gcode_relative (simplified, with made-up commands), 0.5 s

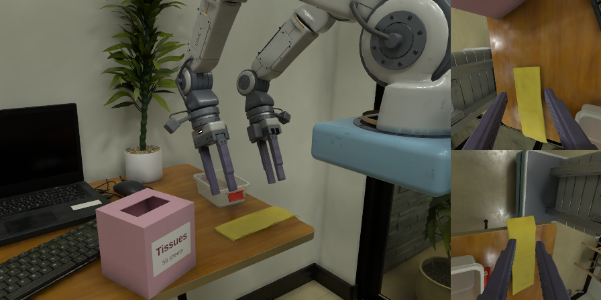R 663 49 828, -49 8 -87, -87 3 49, 29. L 656 207 840, -42 -2 -91, 90 4 -42, 56. Camera 42 627 1134, 79 -55 -27, -57 -82 0

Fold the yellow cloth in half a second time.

T1 G91 G1 X-23.4 Y-14.2 Z-10.9 A10.3 B9.9 C-27.9 S35.9
T2 G91 G1 X-32.7 Y-6.4 Z60.9 A0.7 B-18.3 C-2.0 S79.8
